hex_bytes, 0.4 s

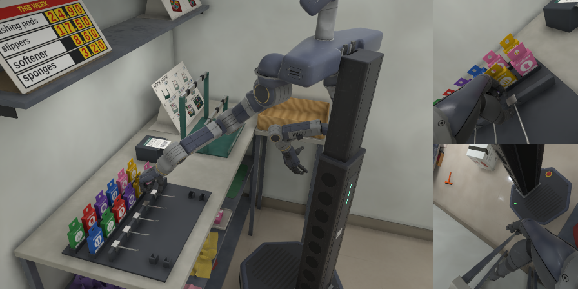R 439 965 1490, 68 43 59, 8 76 -64, 96, tips 15 -12 123, 21 106 124, 4 106 125, -13 107 122, -28 104 102. L -241 884 1122, 0 100 -1, 96 0 -29, 17, tips 16 -25 124, 16 -70 126, 6 -43 74, -10 -41 66, -21 -39 60. Base. Camera 944, 1 51 86, 100 -1 0

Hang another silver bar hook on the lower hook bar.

80080080080080080000080080080080080080080080080080080080080080080080080084D800800800D657F87E68017F881B800800800800800800800800800800800800800
